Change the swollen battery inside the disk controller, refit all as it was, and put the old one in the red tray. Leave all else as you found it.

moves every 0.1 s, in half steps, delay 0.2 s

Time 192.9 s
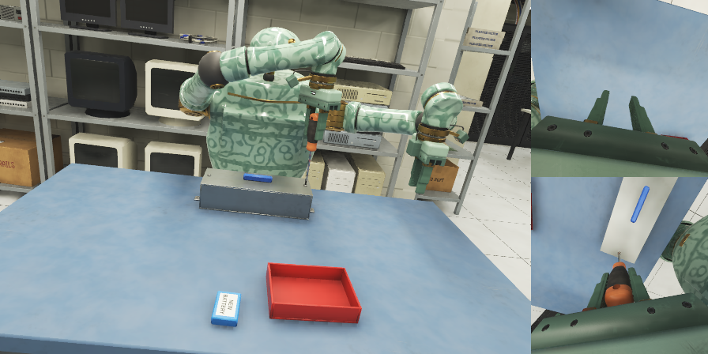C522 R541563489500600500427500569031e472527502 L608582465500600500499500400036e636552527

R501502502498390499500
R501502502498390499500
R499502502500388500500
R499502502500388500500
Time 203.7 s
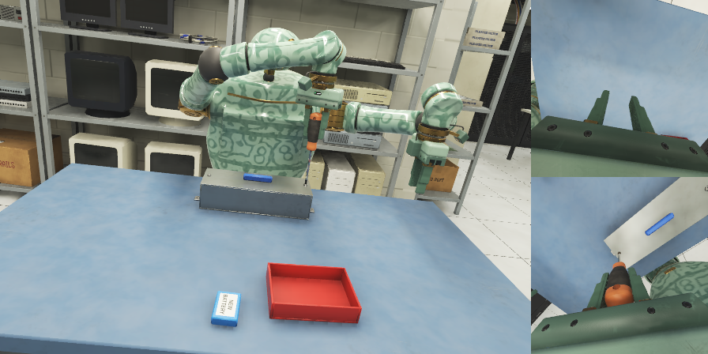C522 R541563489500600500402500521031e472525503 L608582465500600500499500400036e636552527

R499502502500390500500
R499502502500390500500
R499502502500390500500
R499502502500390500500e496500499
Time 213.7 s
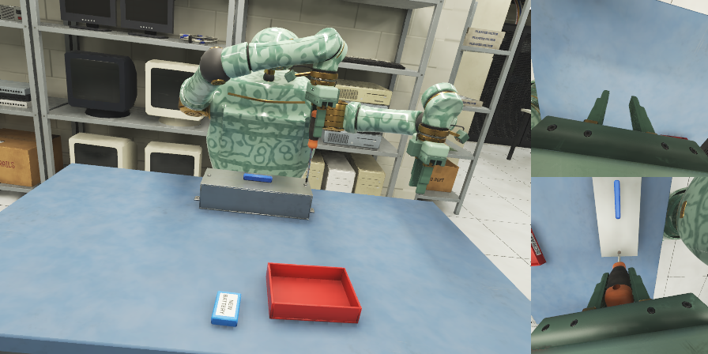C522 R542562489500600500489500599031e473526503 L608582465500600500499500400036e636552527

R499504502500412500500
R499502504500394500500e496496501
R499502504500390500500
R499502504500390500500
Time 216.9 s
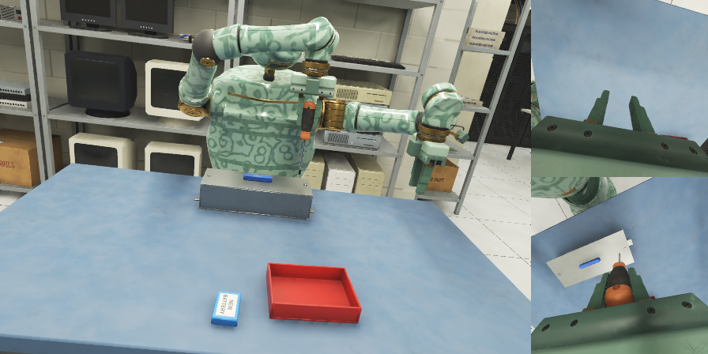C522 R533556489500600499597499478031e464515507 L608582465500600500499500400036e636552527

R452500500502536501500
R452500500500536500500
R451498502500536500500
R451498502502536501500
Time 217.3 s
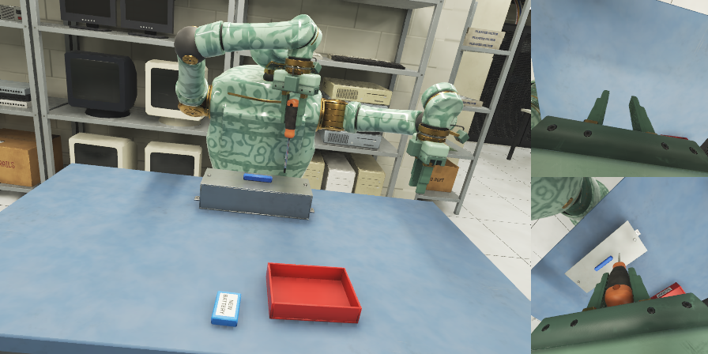C522 R521556489500600499586499449031e453515505 L608582465500600500499500400036e636552527

R451498502502536501500
R452498500500534500500
R452498500500534500500
R451498502500536500500
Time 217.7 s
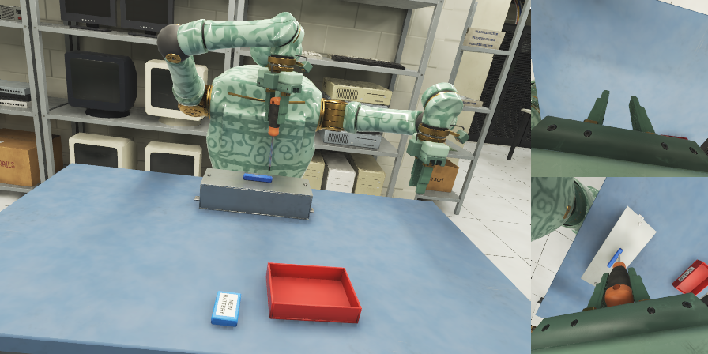C522 R512556489500600500571500430031e442515505 L608582465500600500499500400036e636552527

R451500502500536500500
R454498501500536500500
R454498501501536502500
R451498502501534502500
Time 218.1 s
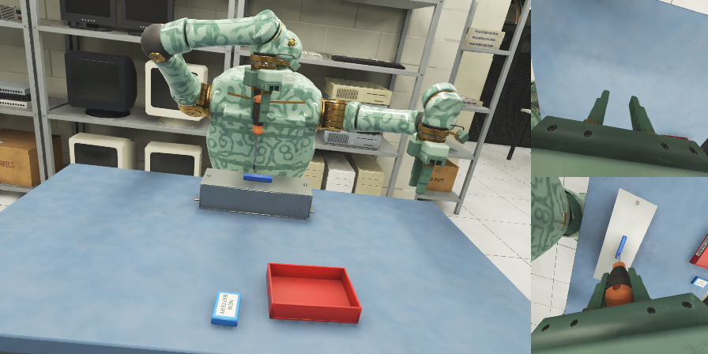C522 R501556489501600500549499413031e432516506 L608582465500600500499500400036e636552527

R451498502500534500500
R451498502500536500500
R451498502500536500500
R452498500500536500500
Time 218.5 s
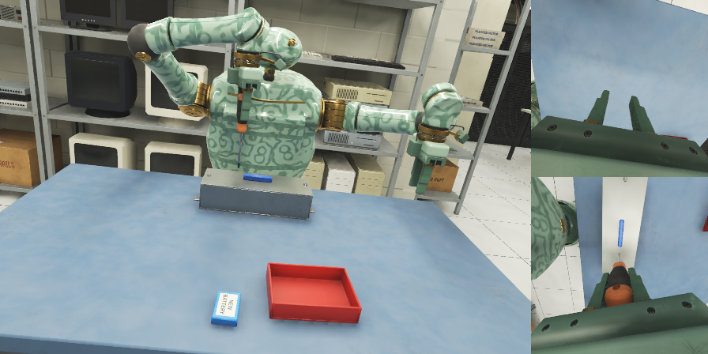C522 R489556489500600500520500402031e422517509 L608582465500600500499500400036e636552527

R452498500500536500500
R454498501500534500500
R456500501500532500500
R464498502502526501500
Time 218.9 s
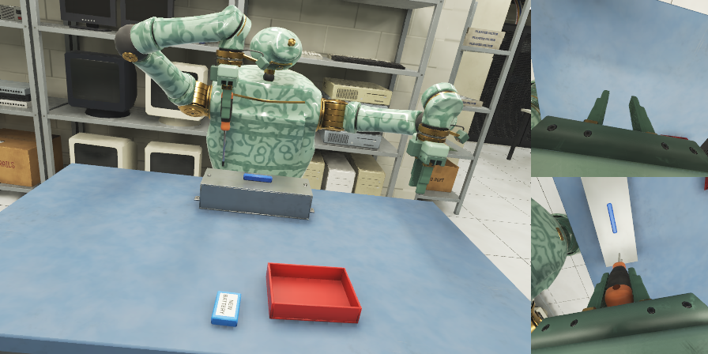C522 R480556489500600500496500400031e413519513 L608582465500600500499500400036e636552527

R474498503502526501500
R489498501500554500500
R498500501500584500500
R499500502500598500500
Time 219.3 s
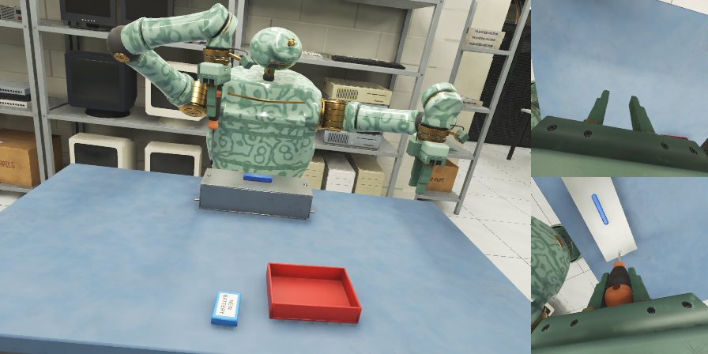C522 R474556489500600500467500406031e409520515 L608582465500600500499500400036e636552527

R500498500500602500500
R500498500500602500500
R501498502500602500500
R501498502500600500500
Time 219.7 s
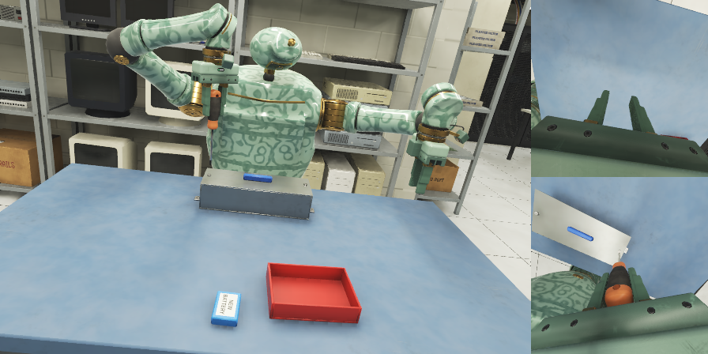C522 R474556489500600500407500464031e409522514 L608582465500600500499500400036e636552527

R499498502501600498500
R499498502501602498500
R499500502500602500500
R500500500502602501500
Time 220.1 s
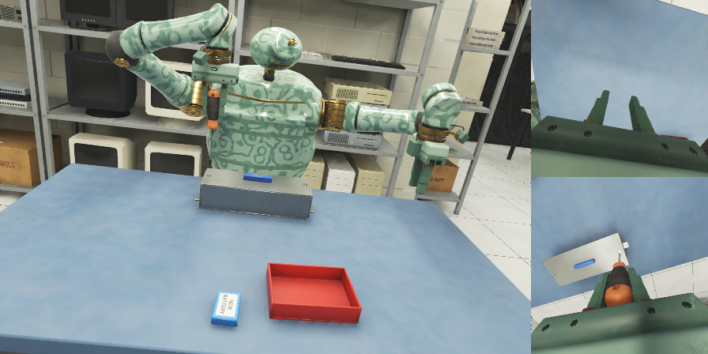C522 R474556489500600500405500531031e409523512 L608582465500600500499500400036e636552527

R500498500501602498500
R499498502501602498500e502518488
R499498502500602500500
R499500502502602501500
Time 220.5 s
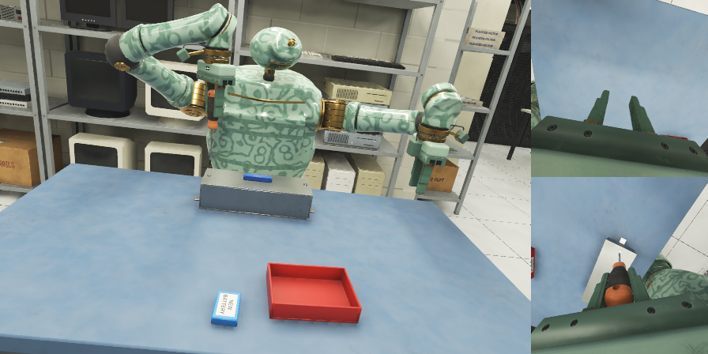C522 R474556489500600500463500593031e409526510 L608582465500600500499500400036e636552527

R499500502500602500500
R499498502500602500500
R499498502501594498500
R502500501501558498500
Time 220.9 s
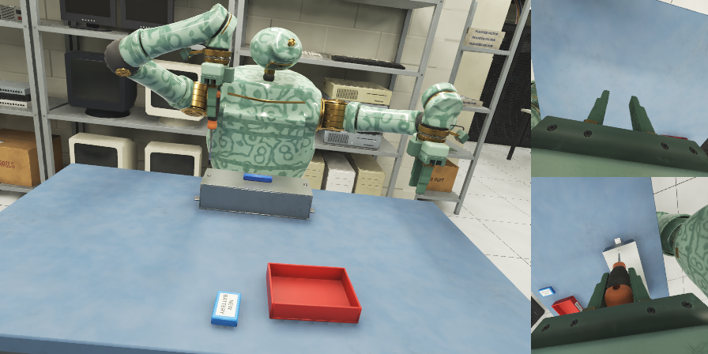C522 R474556489500600500530500595031e410529508 L608582465500600500499500400036e636552527

R500500500500520500500
R499498502
hold
R499500502
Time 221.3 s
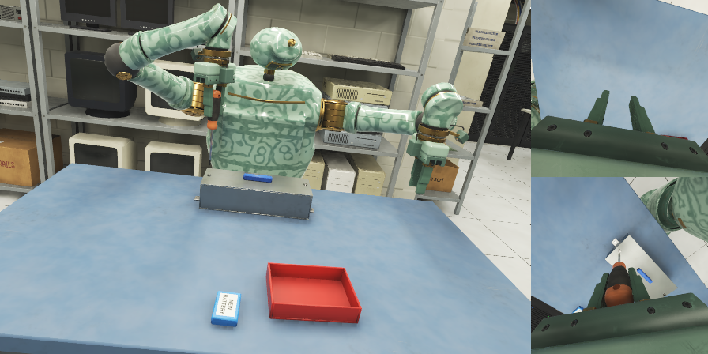C522 R474556489500600500554500584031e410530508 L608582465500600500499500400036e636552527

R499514502500500500500
R501528502
R501530502
R500524500
R499518502
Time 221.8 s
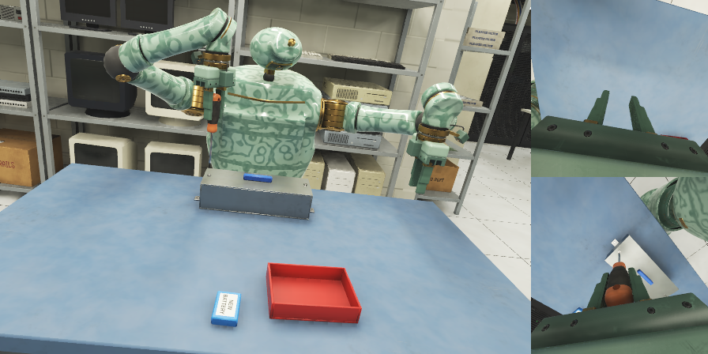C522 R474560489500600500554500584031e409534506 L608582465500600500499500400036e636552527

R499514502500494500500
R499508502500454500500
R499506502500412500500
R499506504499394502500
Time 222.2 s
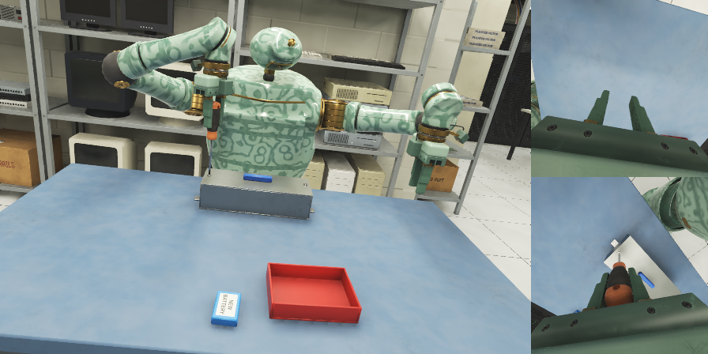C522 R474563490500600499541500591031e408535506 L608582465500600500499500400036e636552527

R501506504499390502500
R501504504501390502500
R499504504501388502500
R497504503502388501500
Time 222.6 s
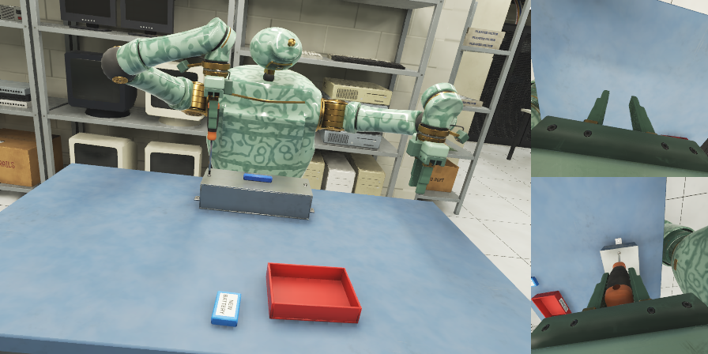C522 R474564490500600499471501596031e408532508 L608582465500600500499500400036e636552527

R497504503502390501500
R497504503501390502500
R499504504499390502500
R498504501501390502500
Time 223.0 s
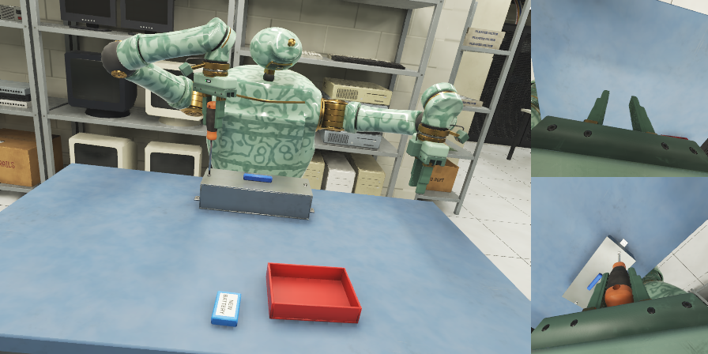C522 R474564490500600500410501543031e407529511 L608582465500600500499500400036e636552527

R498504501502390501500
R498504501502390501500
R498504501501388502500
R498504501501388502500
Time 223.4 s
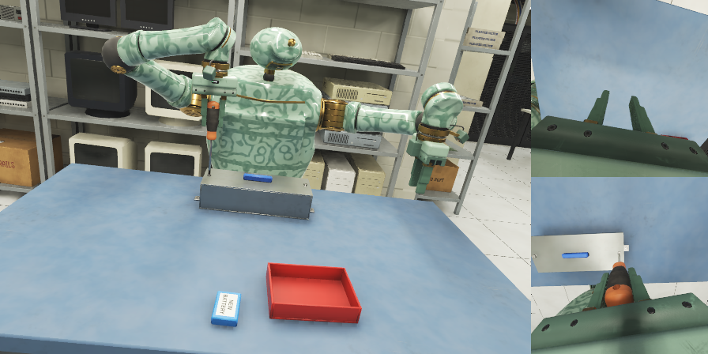C522 R473564490500600499408500462031e406526512 L608582465500600500499500400036e636552527

R498504501501390502500
R498504499501390502500
R498504499501390502500
R498504499501390502500
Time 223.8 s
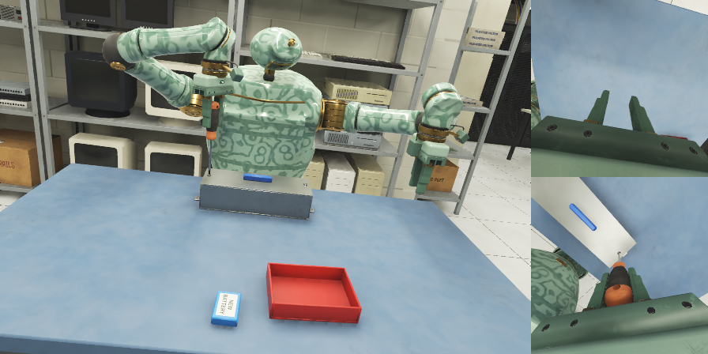C522 R473564490500600499477499403031e406525514 L608582465500600500499500400036e636552527

R500504500501388502500
R500504500501390502500
R500504500499390502500
R500504500499390502500
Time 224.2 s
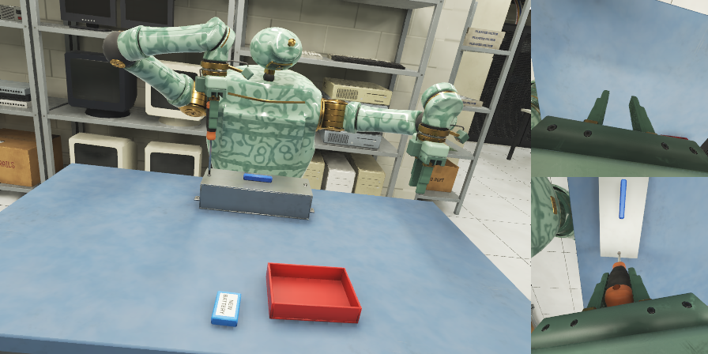C522 R473564489500600499548499412031e407523514 L608582465500600500499500400036e636552527

R500504500501396502500
R500504500501436502500
hold
R499504502500496500500
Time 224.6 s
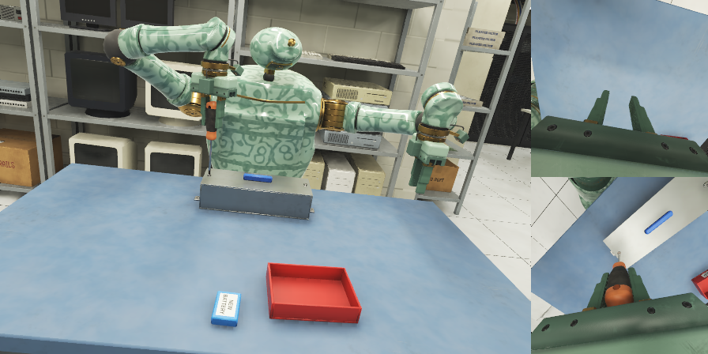C522 R473564489500600500595500469031e407522515 L608582465500600500499500400036e636552527

hold
R499504502502502501500
R499496502502516501500
R499490502502536501500
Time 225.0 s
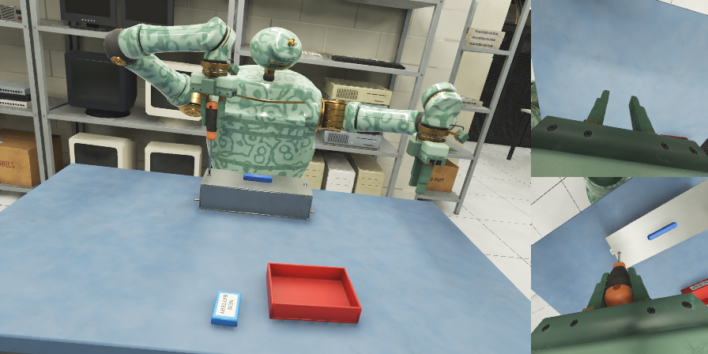C522 R473564489500600500596500473031e407522515 L608582465500600500499500400036e636552527

R497488503500566500500
R497492503500594500500
R499498502500606500500
R499500502500608500500
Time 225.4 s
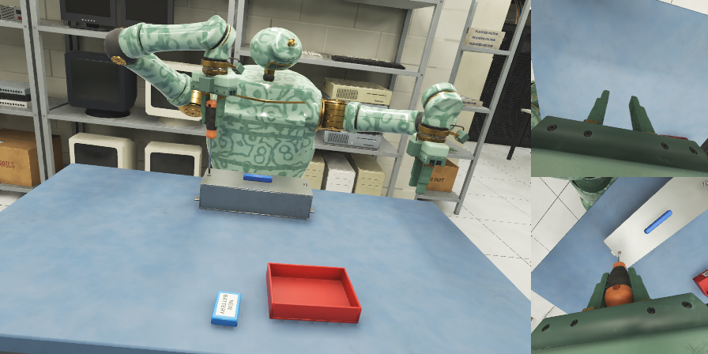C522 R473562489500600500579500439031e407522515 L608582465500600500499500400036e636552527

R499500504501610498500
R499498504501610498500
R499498504500610500500
R501498502500608500500
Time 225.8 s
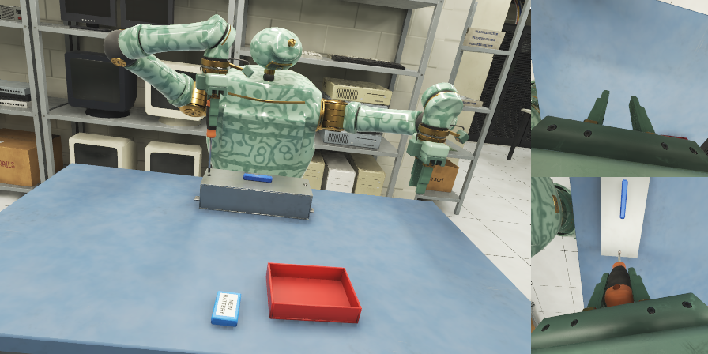C522 R473562490500600500498500400031e407523514 L608582465500600500499500400036e636552527

R501500502500608500500
R501500504500610500500
R501498504500610500500
R501498502501610498500
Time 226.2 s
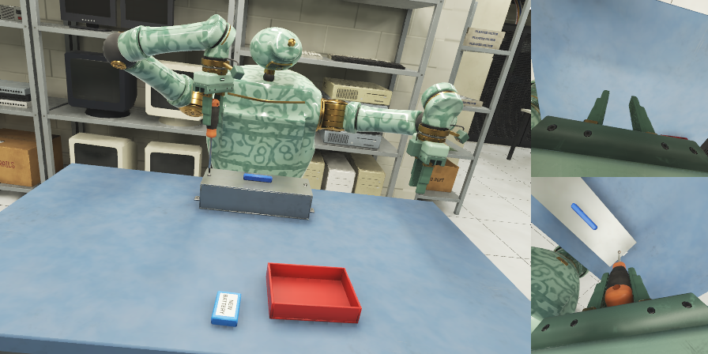C522 R473562490500600500432500427031e407525513 L608582465500600500499500400036e636552527

R502500501501608498500
R502500501500608500500
R502498501500610500500
R501498502500610500500
